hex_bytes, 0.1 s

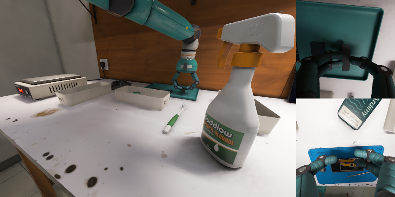R 415 87 103, 3 100 0, 94 -3 -34, 35, tips 0 -27 129, 12 26 130, -12 26 130. L 174 149 522, 2 99 11, 91 3 -42, 12, tips 0 17 129, 12 -12 131, -12 -13 131. Base. Head 34 21. Camera 925, 0 35 94, 100 0 0

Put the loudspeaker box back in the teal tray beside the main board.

800800800800800800B7E8008008008008008008008008007FA7FB821800800800EBF800800800800800800800800800800800800800800
